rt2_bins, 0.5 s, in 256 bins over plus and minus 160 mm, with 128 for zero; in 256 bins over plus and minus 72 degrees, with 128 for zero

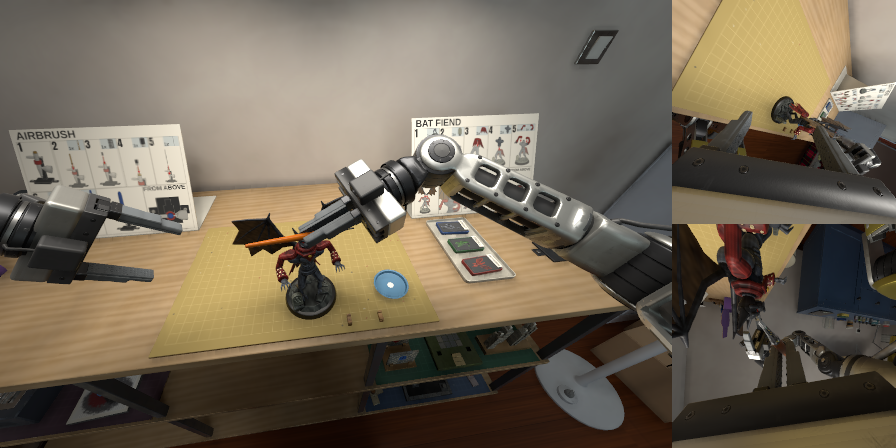R 360 36 238, -37 86 -35, -83 -48 -30, 8. L 363 278 196, 39 -59 -71, 38 -60 71, 85. Base. Head 0 40. Camera 125 0 454, 76 0 -64, 0 -100 0

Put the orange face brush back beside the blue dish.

0 123 70 48 108 131 105 254 128 128 128 128 128 128 57 128 128 128 128 128
